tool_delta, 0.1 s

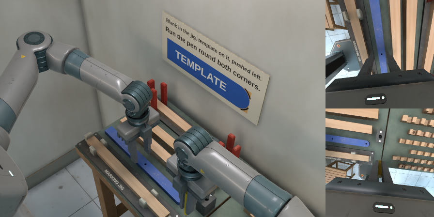R 60 925 529, -2 100 -1, 66 1 -76, 12. L -77 993 758, 0 100 0, 75 0 66, 44. Base. Camera 1861, 0 72 70, 100 1 0

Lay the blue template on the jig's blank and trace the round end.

R499500500500500500488 L500507500500500500500 B500500500
